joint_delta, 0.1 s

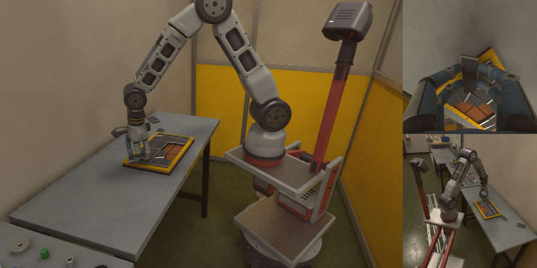R joints 32 29 115 -11 33 71, 717 -289 64, -1 -12 -99, -5 -99 12, 27, tips 18 -22 146, 18 21 146, -18 21 146, -18 -21 146. Torso joints 361. Base. Camera 1051 476 546, -59 -68 -43, -76 65 2

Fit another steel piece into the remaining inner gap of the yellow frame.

R549453592444425391485t500512496i500482494m500482494r500517495 B500500500
